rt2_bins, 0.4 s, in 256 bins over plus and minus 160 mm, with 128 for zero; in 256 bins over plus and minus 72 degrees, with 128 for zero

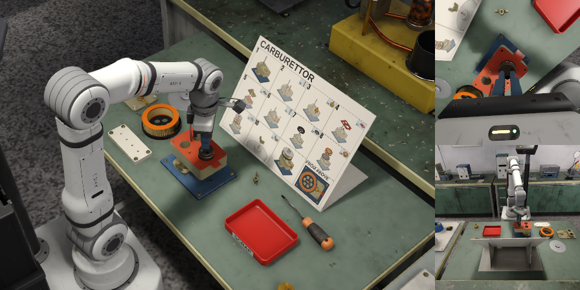R 418 66 143, -1 -1 -100, -67 -74 1, 10. Base. Camera -184 -829 1292, 40 55 -73, 81 -58 0

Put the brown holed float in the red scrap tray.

0 128 128 136 128 128 128 255 128 128 128
